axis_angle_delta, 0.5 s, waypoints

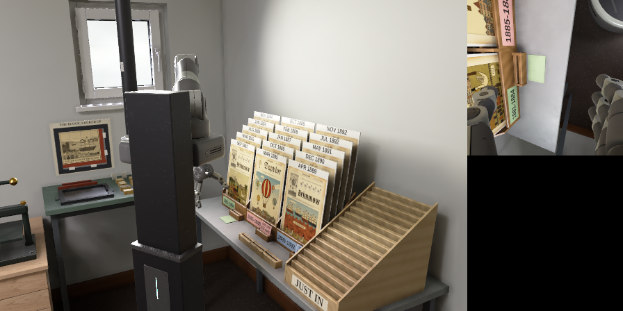R 521 246 159, 29 -18 -94, -80 49 -34, 152, tips 0 -90 176, 30 89 178, 0 89 178, -30 90 178. Base. Camera -1078 -909 820, 82 52 -23, 53 -85 -3

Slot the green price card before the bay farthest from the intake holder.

position: 0.0 -0.1 -1.7; thumb: 0.0 -0.3 0.0; index: 0.0 0.2 0.0; middle: 0.0 0.2 0.0; ring: 0.0 0.1 0.0
base: 0.0 0.0 0.0
